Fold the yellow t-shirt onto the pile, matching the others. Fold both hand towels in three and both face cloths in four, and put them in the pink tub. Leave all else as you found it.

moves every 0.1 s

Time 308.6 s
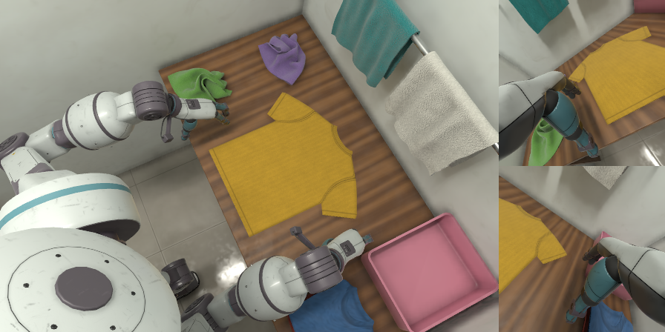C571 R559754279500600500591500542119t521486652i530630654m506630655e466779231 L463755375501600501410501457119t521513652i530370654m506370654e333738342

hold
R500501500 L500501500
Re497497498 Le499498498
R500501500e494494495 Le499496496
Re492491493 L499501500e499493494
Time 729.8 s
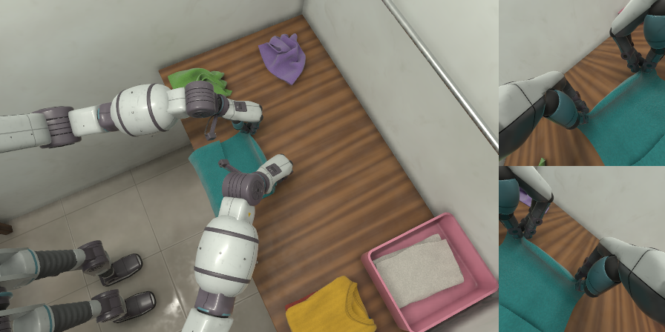C571 R518765336509599506580489559000t522543654i531563655m505561655e462715206 L497765380510599503404511476000t523454654i531437655m505441654e356735365

R483485492502500497500 L483485492501500496500
R483486492503500496500 L482486492501500495500
R481489492503500496500 L481489491501500495500
R479491490503500496500e493504482 L479491490501500495500
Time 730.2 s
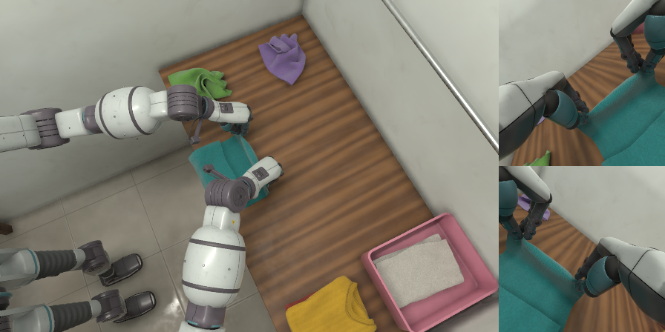C571 R510759333515598511579482558000t522543654i531563655m505561654e459717199 L490759376518598505405518476000t523454654i531436655m505441654e346738365

R479491489503500496500e493504481 L479491490501500495500
R477494489503500496500e491506481 L477493490501500495500
R476497489503500496500 L476496489501500495500
R476497489503500495500 L476497489501500495500
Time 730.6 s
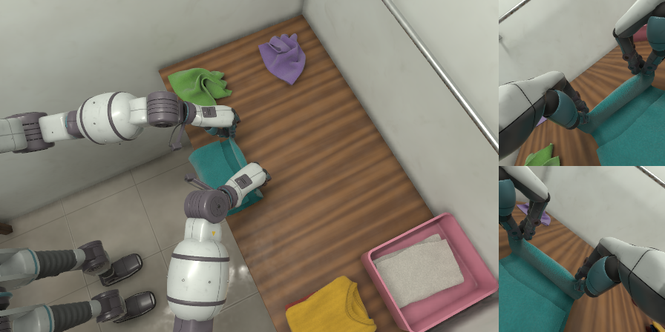C571 R501755328521597516578474557000t522543654i531563655m505561654e456720191 L481755372526596507407526476000t523454654i531436655m505441654e333740363

R477500489503500495500 L476501489501500495500
R477505489503500496500 L476506488501500495500
R477508489503499496500 L478506490501500495500
R477510489503499496500e484509483 L478509490501500495500
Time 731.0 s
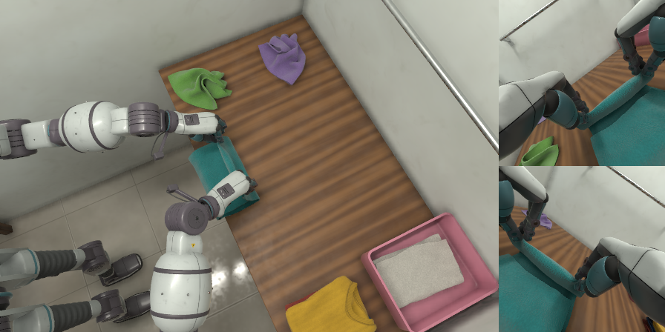C571 R492757324527594520576466556000t522543654i531563655m505561654e449724183 L471757368533594508409534477000t523454654i531436655m505441654e320742359

R478511490503500496500e484508484 L478511490501500495500
R480511491503500496500e484509486 L480512490501500495500
R481511491503500496500e483509487 L482511491501500496500
R482513491502500497500e484508488 L483513491501500497500
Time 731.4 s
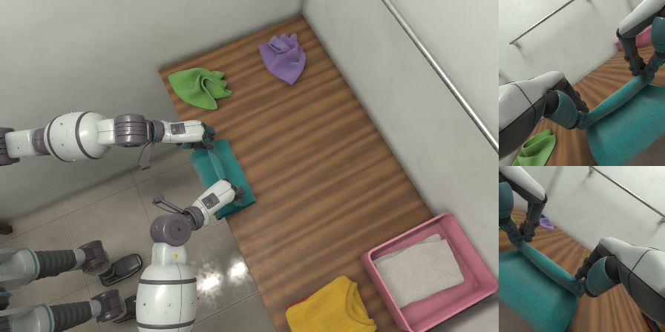C571 R483761320532591524574460554000t522543654i531563655m505561654e442728177 L463761364539591510411540477000t523454654i531436655m505441654e307744353

R484513492501500497500 L484512492501500497500
R485514493501500498500 L484514493501500498500
R485515493502500498500 L485515493500500498500
R486515493502500498500 L487514494500500497500
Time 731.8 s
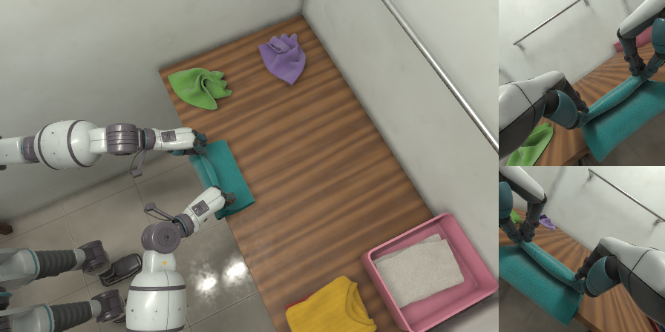C571 R478766317535590526572456553000t522543654i531563655m505560654e436731173 L457766361542590511413543478000t523454654i531436655m505441654e298744347

R487516493501500498500 L487515494501500497500
R488516494501500498500e488505493 L488516494501500498500
R489515495502500498500e489504494 L489516495501500498500
R493510497 L493510497
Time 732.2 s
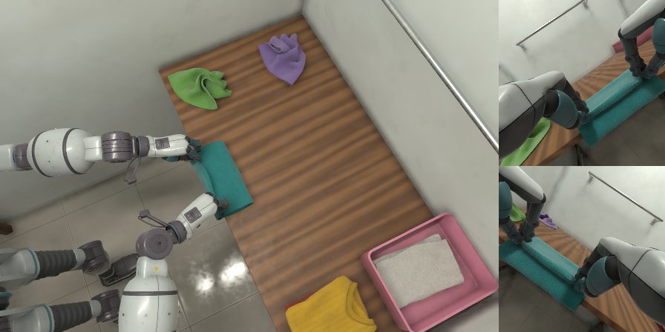C571 R473772315538588528571453552000t521543654i531563655m505560654e430733170 L452772359545588512414547478000t523454654i531436655m505441654e291744342

hold
hold
L500501500
hold
